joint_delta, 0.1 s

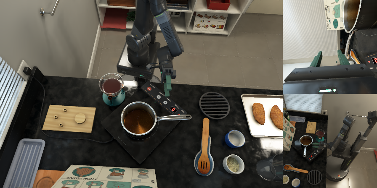R joints -60 16 122 53 -62 58, 426 240 239, 97 25 0, 0 1 -100, 52. Torso joints 478. Base. Camera 868 199 1010, -45 -9 -89, -24 97 3

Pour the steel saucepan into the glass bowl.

done
